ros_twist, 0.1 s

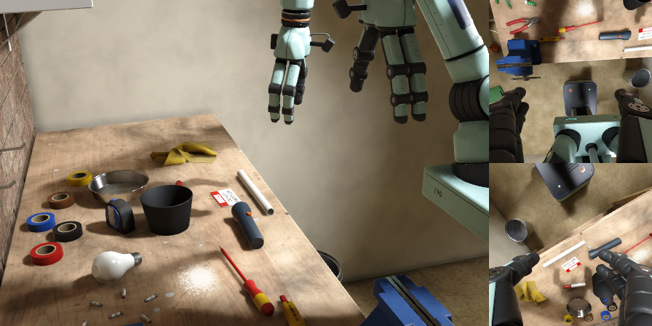R 563 -216 249, 5 -6 -100, 57 82 -2, 105, tips 0 -68 177, 15 60 178, -15 60 178. L 520 116 355, 0 0 -100, 0 -100 0, 152, tips 0 92 177, 15 -91 178, -15 -91 178. Camera 961 927 610, -23 -90 -38, -97 26 -3

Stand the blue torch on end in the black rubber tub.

right_twist: {linear: {x: 0.110, y: 0.124, z: -0.089}, angular: {x: 0.00, y: -0.04, z: -0.75}}
right_gripper: {position: 0.087}
right_thumb: {thumb_x: 0.000, thumb_y: 0.023, thumb_z: -0.001}
right_index: {index_x: 0.000, index_y: -0.036, index_z: -0.001}
right_middle: {middle_x: 0.000, middle_y: -0.036, middle_z: -0.001}
left_twist: {linear: {x: 0.000, y: 0.000, z: 0.000}, angular: {x: 0.00, y: 0.00, z: 0.00}}
left_gripper: {position: 0.152}
left_thumb: {thumb_x: 0.000, thumb_y: 0.000, thumb_z: 0.000}
left_index: {index_x: 0.000, index_y: 0.000, index_z: 0.000}
left_middle: {middle_x: 0.000, middle_y: 0.000, middle_z: 0.000}
